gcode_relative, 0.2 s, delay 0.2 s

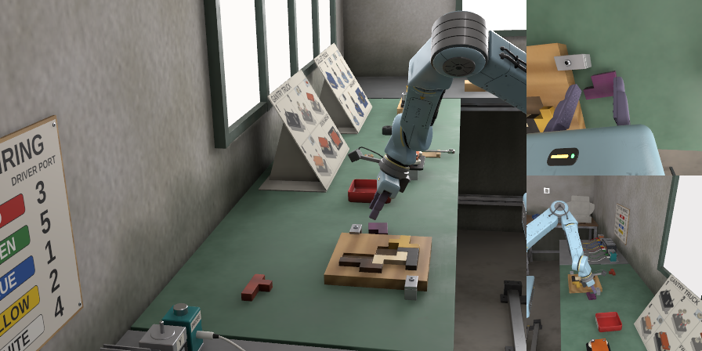R 516 0 58, 44 5 -90, 11 -99 0, 51. Base. Camera 344 1582 638, 25 -92 -30, -97 -25 -5

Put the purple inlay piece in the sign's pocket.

G91 G1 X1.3 Y-0.5 Z-4.1
